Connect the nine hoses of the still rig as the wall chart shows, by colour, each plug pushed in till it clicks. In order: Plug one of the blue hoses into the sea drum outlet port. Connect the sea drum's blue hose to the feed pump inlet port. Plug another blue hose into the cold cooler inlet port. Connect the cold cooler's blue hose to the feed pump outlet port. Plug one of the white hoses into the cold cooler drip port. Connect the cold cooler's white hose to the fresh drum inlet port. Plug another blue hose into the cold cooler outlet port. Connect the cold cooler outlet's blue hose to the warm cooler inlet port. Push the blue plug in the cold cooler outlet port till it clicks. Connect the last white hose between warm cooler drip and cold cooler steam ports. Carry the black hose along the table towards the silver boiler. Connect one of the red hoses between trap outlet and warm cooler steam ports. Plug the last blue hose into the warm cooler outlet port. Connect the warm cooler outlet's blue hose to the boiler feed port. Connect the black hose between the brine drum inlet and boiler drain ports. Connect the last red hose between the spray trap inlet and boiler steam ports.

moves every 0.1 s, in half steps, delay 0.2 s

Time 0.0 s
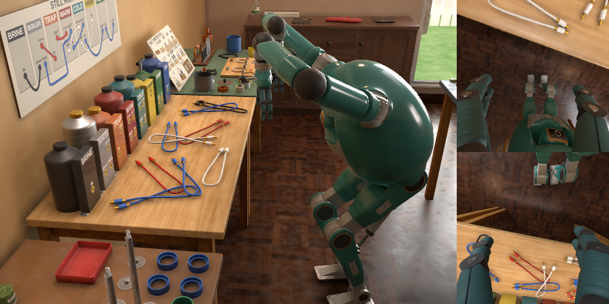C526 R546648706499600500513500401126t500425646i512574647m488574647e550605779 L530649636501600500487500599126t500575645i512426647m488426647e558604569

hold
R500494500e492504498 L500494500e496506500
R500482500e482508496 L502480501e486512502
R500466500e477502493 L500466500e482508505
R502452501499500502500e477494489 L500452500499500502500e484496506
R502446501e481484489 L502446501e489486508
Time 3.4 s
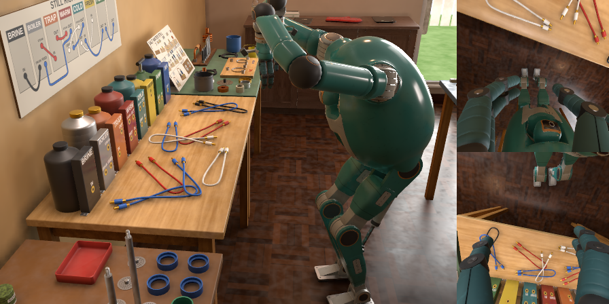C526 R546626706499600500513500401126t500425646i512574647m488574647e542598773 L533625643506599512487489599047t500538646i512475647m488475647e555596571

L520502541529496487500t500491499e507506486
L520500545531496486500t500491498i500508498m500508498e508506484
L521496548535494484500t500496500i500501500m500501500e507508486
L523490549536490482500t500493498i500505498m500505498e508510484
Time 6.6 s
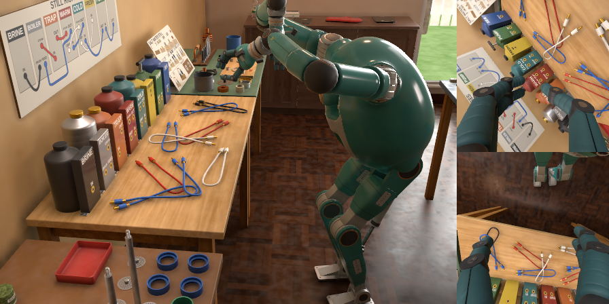C526 R546626706499600500513500401126t500425646i512574647m488574647e542599773 L497622651433565536529568433025t500522645i512479646m488479646e563594561

L548526470485474453500
L553518474486478455500
L555512478486482460500
L554506480485486462500
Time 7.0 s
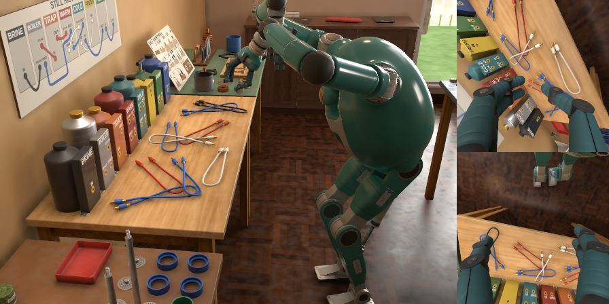C526 R546626706499600500513500401126t500425646i512574647m488574647e542599773 L508628644456588518563545437025t500522645i512479646m488479646e561589565

L552498481486488464500
L548496483488490470500
L543494485488492474500
L539492488489494477500
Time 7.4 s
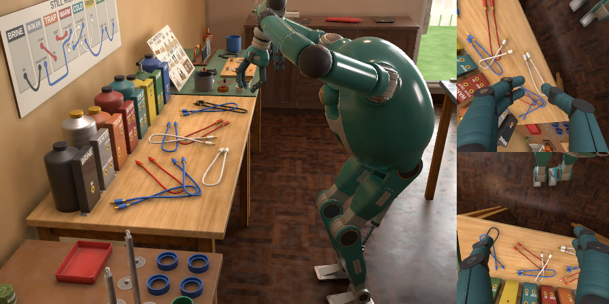C526 R546626706499600500513500401126t500425646i512574647m488574647e542599773 L520629640479598506578520440025t500522645i512479646m488479646e561586569

L532490489491494482500
L527492491492496485500
L521494494495498488500
L512496497496498494500
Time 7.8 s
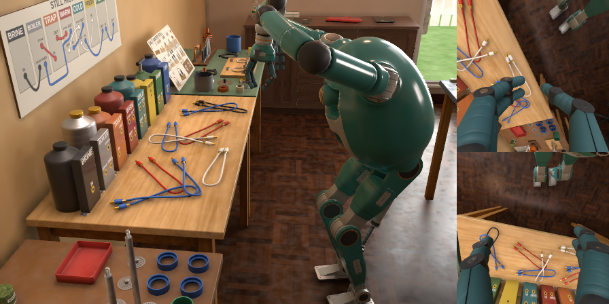C526 R546626706499600500513500401126t500425646i512574647m488574647e542599773 L528627637493600498582504443025t500522645i512479646m488479646e560584571

L505496498497500496500
L501498498499500497500
hold
hold
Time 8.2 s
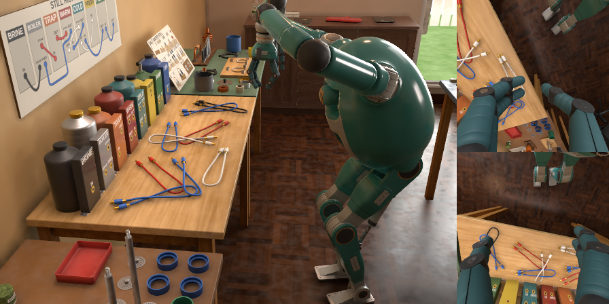C526 R546626706499600500513500401126t500425646i512574647m488574647e542599773 L530626637497600496582500443025t500522645i512479646m488479646e560584572

B501499499
B505496495
B512491487
B519486479
B526480472
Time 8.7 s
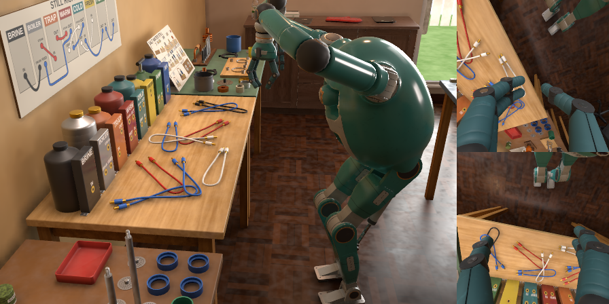C526 R545625707499600500512500401126t500425646i512574647m488574647e541599777 L529626638497600496582500442025t500522645i512479646m488479646e555584574

B532475465
B537471460
B540468455
B543465452
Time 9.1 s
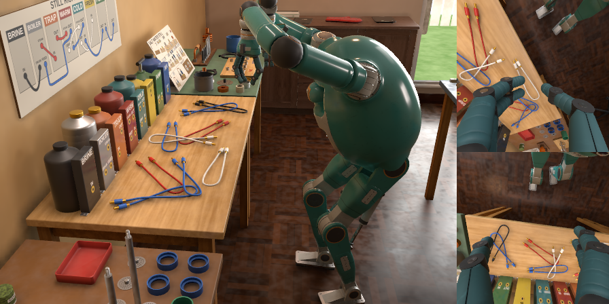C526 R535626724499600500502500400126t500425646i512574647m488574647e538599794 L512626656497600496576500435025t500522645i512479646m488479646e531584592

B546463449
B547462448
B547462448
B545464450
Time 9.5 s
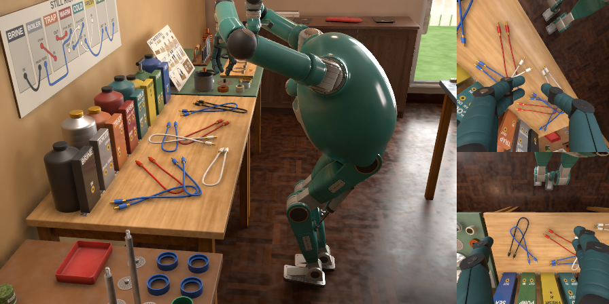C526 R523626752499600500487500401126t500425646i512574647m488574647e536599822 L490626689496600497565500424025t500522645i512479646m488479646e498584623

B542466452
B539468456
B535472461
B530477467
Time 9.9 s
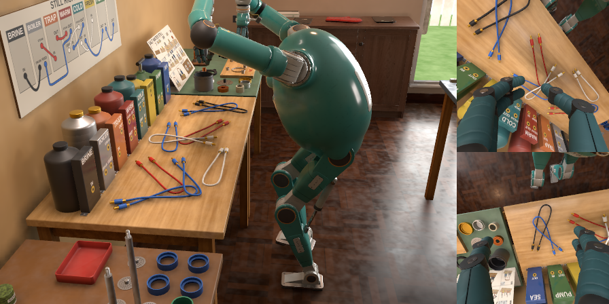C526 R515626782499600500472500404126t500425646i512574647m488574647e539599848 L473626724496600497553500415025t500522645i512479646m488479646e472584657

B524482474
B517487481
B510492489
hold
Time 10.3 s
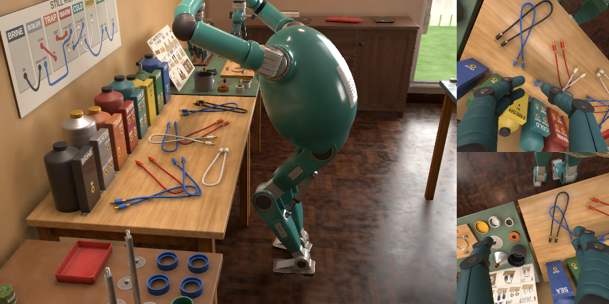C526 R512626801499600500463500407126t500425646i512574647m488574647e542599863 L465626748496600498544500410025t500522645i512479646m488479646e459584678

hold
hold
hold
hold
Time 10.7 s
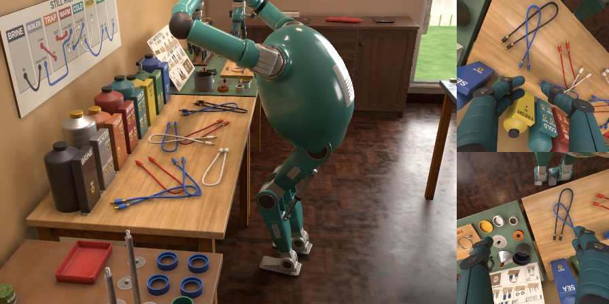C526 R512626803499600500462500408126t500425646i512574647m488574647e542599864 L464626751496600498543500410025t500522645i512479646m488479646e458584679

hold
hold
L496516498
L491538500
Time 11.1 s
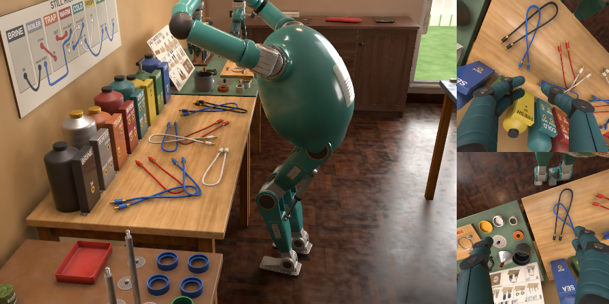C526 R512626803499600501462500408126t500425646i512574647m488574647e542599864 L464626751496600498543500410025t500522645i512479646m488479646e458584679

L479572501498500499500
L473600500
L470618498498500499500e482552496
L467626499496500498500
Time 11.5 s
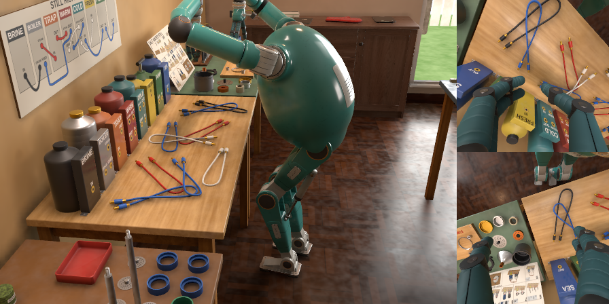C526 R512626803499600501462500408126t500425646i512574647m488574647e542599864 L461638751496600497543499410025t500522645i512479646m488479646e455591679

L467628499
L470624498497500501500
L474606498497500501500
L479582498e494540508
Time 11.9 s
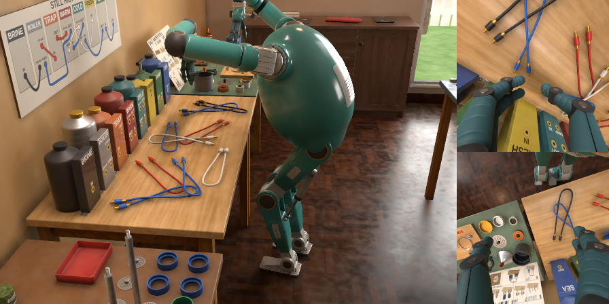C526 R512626803499600500462500408126t500425646i512574647m488574647e542598864 L454666750497600495543496410025t500522645i512479646m488479646e452605679

L485556499500500500500e496522503
L491534500
L496516500
L498506499
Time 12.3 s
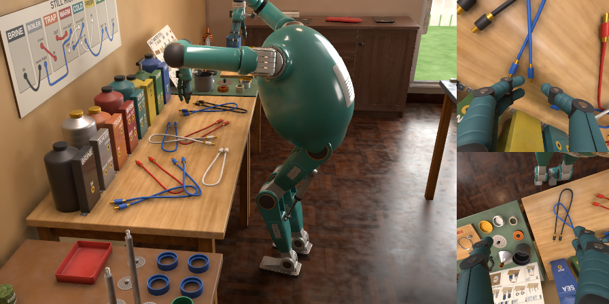C526 R512626803499600501462500408126t500425646i512574647m488574647e542599864 L450682750498600493543495410025t500522645i512479646m488479646e451612680

hold
L500500500
hold
hold
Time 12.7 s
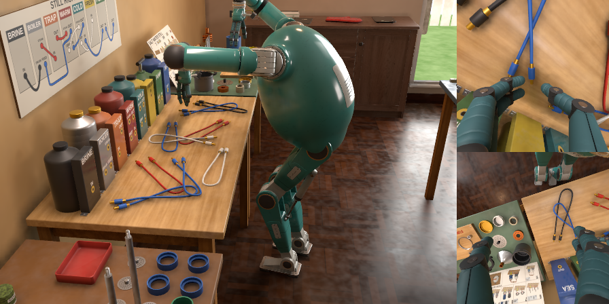C526 R512626803499600501462500408126t500425646i512574647m488574647e542599864 L450683750497600494544495410025t500522645i512479646m488479646e451612680

L511508501500504500500
L521518502500510500500
L519538503498514499500
L511554501498514499500
L504550500500510500500
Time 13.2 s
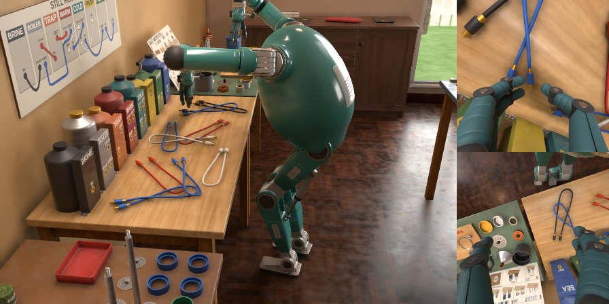C526 R512626803499600501462500408126t500425646i512574647m488574647e542599864 L453688750497600493538495407025t500522645i512479646m488479646e450615681

L500534500
L500518500
L502508501
hold
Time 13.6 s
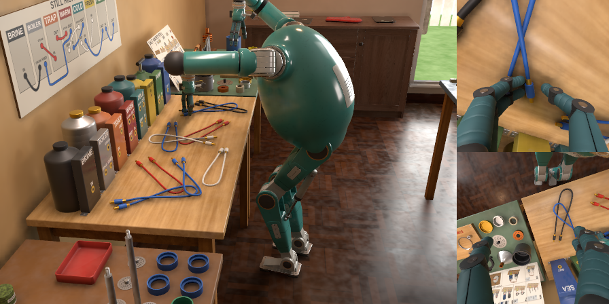C526 R512626803499600501462500408126t500425646i512574647m488574647e542599864 L454696750497600494533495406025t500522645i512479646m488479646e450619682

L500502500
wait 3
L500502500
L500504500
L500506500
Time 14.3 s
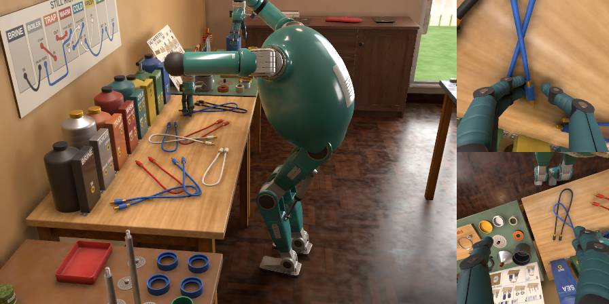C526 R512626803499600501462500408126t500425646i512574647m488574647e542599864 L454696750497600494534495406025t500522645i512479646m488479646e450620682

L500500500
hold
hold
hold
hold
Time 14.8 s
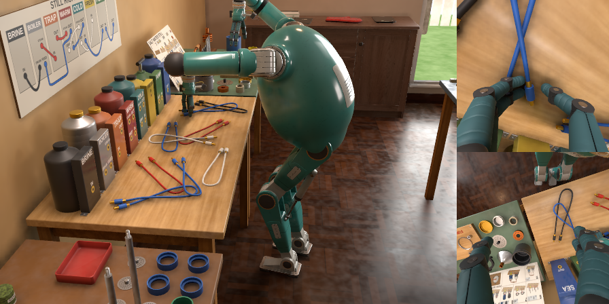C526 R512626803499600501462500408126t500425646i512574647m488574647e542599864 L454697750497600494534495406025t500522645i512479646m488479646e450620682

hold
L501502498t500496500i500504500m500505500
hold
Lt500496500
L500502500t500496500i500504500m500505500
Lt500496500i500504500m500505500
Lt500496500m500505500
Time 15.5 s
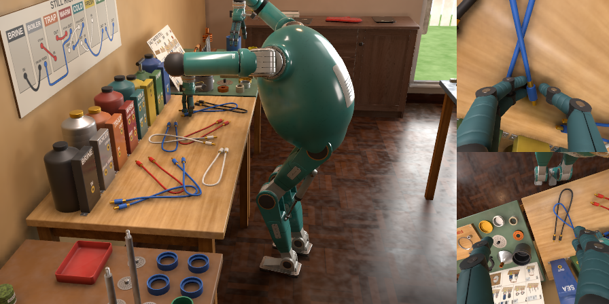C526 R512626803499600501462500408126t500425646i512574647m488574647e542599864 L454697750497600494534495406017t500517645i512483646m488484646e450620682

Lt500496500i500504500m500505500
Lt500501500i500504500m500501500
Li500504500
Li500502500m500500499
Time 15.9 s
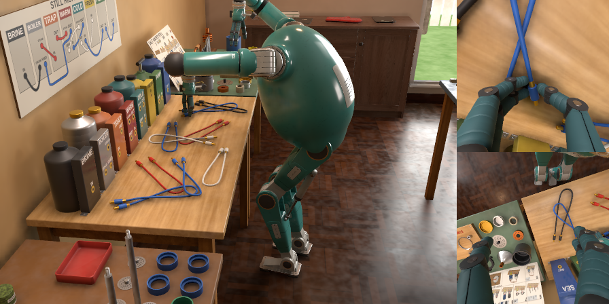C526 R512626803499600501462500408126t500425646i512574647m488574647e542599864 L454697750497600494534495406011t500515646i512485646m488487647e450620682

Lt500492497i500504498m500507497
Lt500484494i500509496m500512495
Lt500479491i500513494m500516494
hold
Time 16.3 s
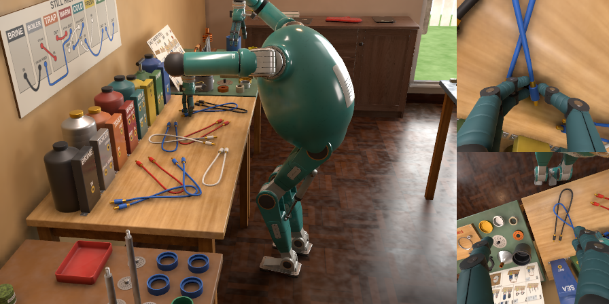C526 R512626803499600501462500408126t500425646i512574647m488574647e542599864 L454697750497600494534495406009t500514645i512488646m488489646e450620682

hold
L500488500t500480489i500515493m500517492
L499470502t500477488i500518492m500520491
L498452508500504500500t500476487
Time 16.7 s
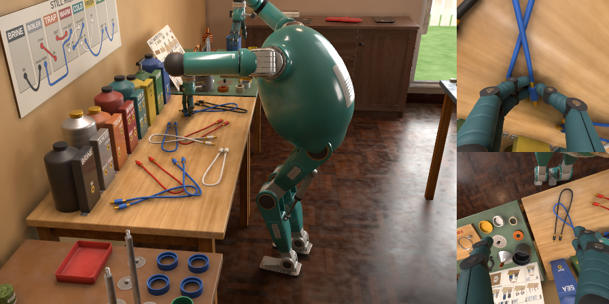C526 R512626803499600501462500408126t500425646i512574647m488574647e542599864 L454696750497600493534495406008t500513645i512488646m488489647e450619682

L500444522500510500500m500521490
L500454555500520500500
L499474589502528501500
L497488610502536501500e511500597
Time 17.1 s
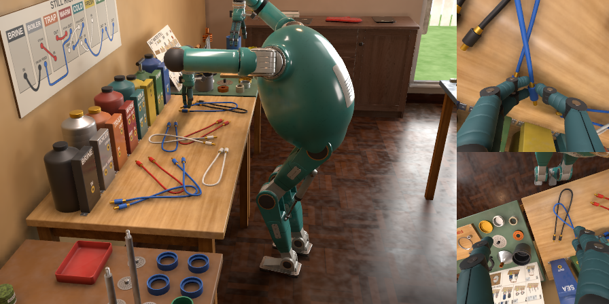C526 R512626803499600501462500408126t500425646i512574647m488574647e542599864 L454686754496600494528495404007t500512644i512488646m488488647e450615683

L497494619504544502500e519502607
L497498621504546502500e527508604
L492498616504544502500e534512603
L482498600504536502500e536510586
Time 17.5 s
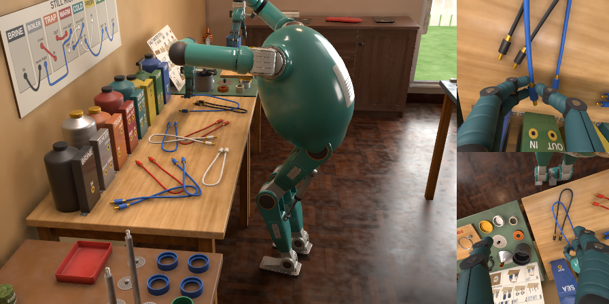C526 R512626803499600501462500408126t500425646i512574647m488574647e542599864 L453684782494600497495497400007t500512644i512488646m488488647e454616709

L472496575504528502500
L458494540504522502500
L450494507502516501500
L456502494502510501500
